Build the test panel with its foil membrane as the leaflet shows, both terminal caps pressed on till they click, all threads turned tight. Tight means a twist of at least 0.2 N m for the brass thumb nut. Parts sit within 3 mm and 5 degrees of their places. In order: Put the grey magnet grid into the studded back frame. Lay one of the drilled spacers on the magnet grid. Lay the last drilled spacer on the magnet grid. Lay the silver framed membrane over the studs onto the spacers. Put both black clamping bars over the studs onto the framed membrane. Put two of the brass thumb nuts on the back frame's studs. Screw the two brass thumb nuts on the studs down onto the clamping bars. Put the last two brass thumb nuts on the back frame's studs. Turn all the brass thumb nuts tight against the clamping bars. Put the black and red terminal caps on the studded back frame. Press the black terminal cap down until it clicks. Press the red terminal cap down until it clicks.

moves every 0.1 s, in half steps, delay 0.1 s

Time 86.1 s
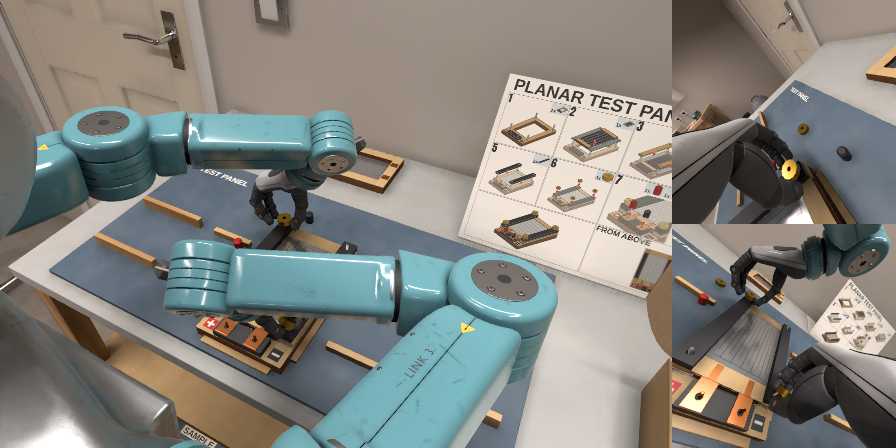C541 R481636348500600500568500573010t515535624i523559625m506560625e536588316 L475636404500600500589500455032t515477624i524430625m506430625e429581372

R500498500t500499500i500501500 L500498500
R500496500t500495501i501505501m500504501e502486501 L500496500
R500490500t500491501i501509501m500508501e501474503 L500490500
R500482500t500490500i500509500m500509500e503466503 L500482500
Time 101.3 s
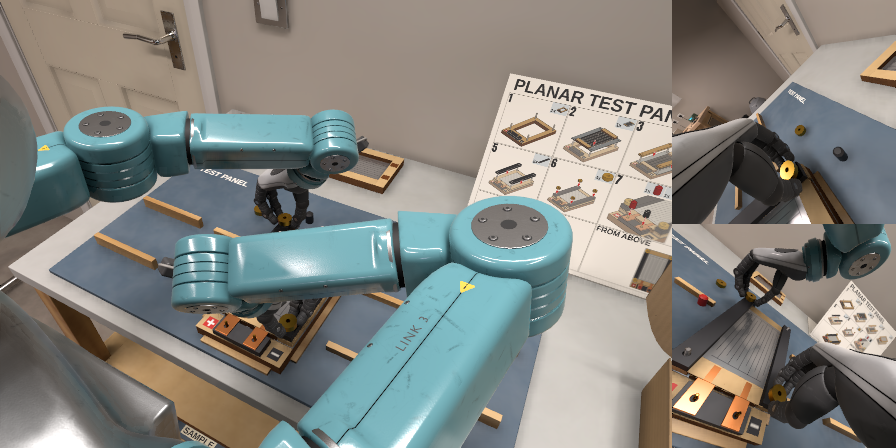C541 R482635349500600500562500579019t513529624i524564626m507563625e536571316 L476636405500600500587500451021t515472624i524436626m507435626e429581371

R500478500500420500500t501499500i500503500m500502500e561472431 L500500500500522500500t500501500i500502500m500501500
R502486501500402500500t501498500i500503500m500503500e571480409 L500500500500536500500t501495499i499502499m500502499
R502494501500394500500t501495500i500504500m500505500e567490403 L500500500500566500500t501490497i499504498m499504497
R502498501500394500500m500505500 L500500500500592500500t501486496i499506498m499506497e426474552
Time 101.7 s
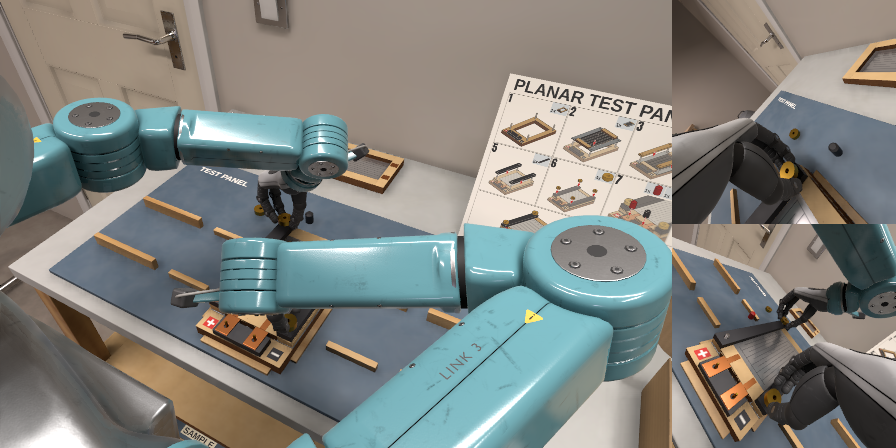C541 R482632349501600500501500600025t514527624i524568625m507567625e549566300 L476636405500600500570500429019t516471624i524437625m506437625e422579377

R500500500499402502500 L500500500500598500500t500488496
R502498501499410502500t500498500 L500500500500592500500t500488497i499507498
R502500501499418502500 L500500500500584500500e429482532
R501498503502426501500 L500500500498578499500
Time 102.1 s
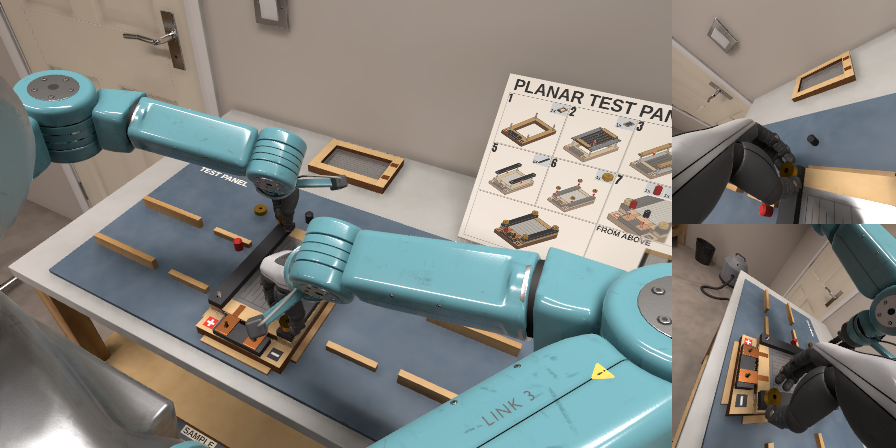C541 R482632349501600499445501584031t515524624i524570625m507570625e554564291 L476636405500600501518501402017t516470624i524438625m506437625e410575384

R500498504502430501500 L500498500498572499500
R500500504500426500500e503546512 L500500500500574500500
R499500502500418500500e501582522 L500500500500584500500
R499502497500410500500 L498500499500592500500e428494514
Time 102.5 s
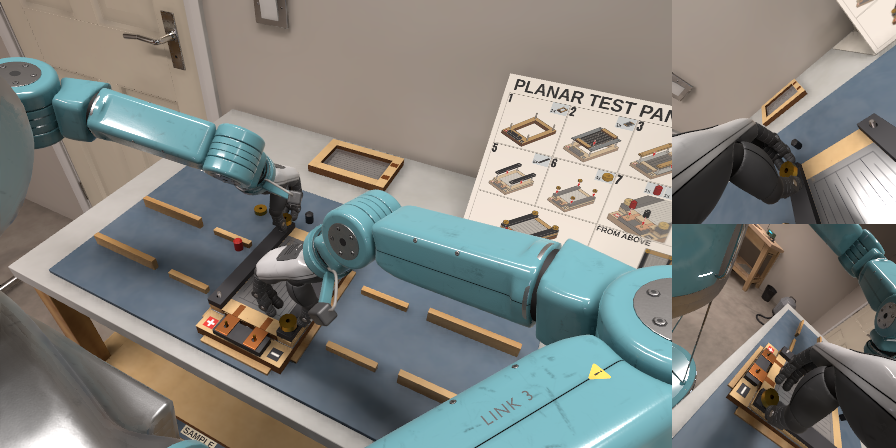C541 R482631350501600500408501538031t515524624i524570625m507570625e554570292 L476636404500600500456500410017t516470624i524438625m506437625e393573390

R498502499500406500500 L498500499498594499500
R497500501500408500500 L498500499497594501500e450488504
R498500499502416501500 L500500500500588500500t498489497m501506498
R501504498502426501500 L500500500501580498500
